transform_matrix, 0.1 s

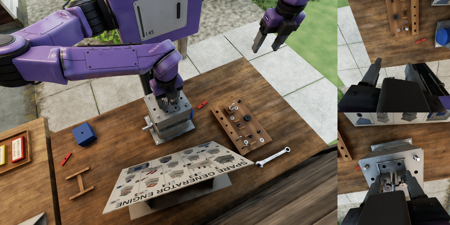R 377 -104 1020, 0 0 -100, 0 -100 0, 55. L 391 268 1125, 0 0 -100, -35 -94 0, 60. Base. Camera 673 -217 1539, -43 16 -89, 43 90 -4
right matrix: 1.000 -0.003 -0.001 0.377 -0.003 -1.000 0.002 -0.104 -0.001 -0.002 -1.000 1.020; gripper: 0.055
left matrix: 0.938 -0.347 -0.002 0.391 -0.347 -0.938 0.001 0.268 -0.002 0.000 -1.000 1.125; gripper: 0.060
base: 0.000 0.000 0.000

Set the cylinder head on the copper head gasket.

right matrix: 1.000 -0.002 -0.001 0.376 -0.002 -1.000 0.002 -0.104 -0.001 -0.002 -1.000 1.026; gripper: 0.070
left matrix: 0.909 -0.417 0.003 0.396 -0.417 -0.909 0.001 0.264 0.002 -0.002 -1.000 1.096
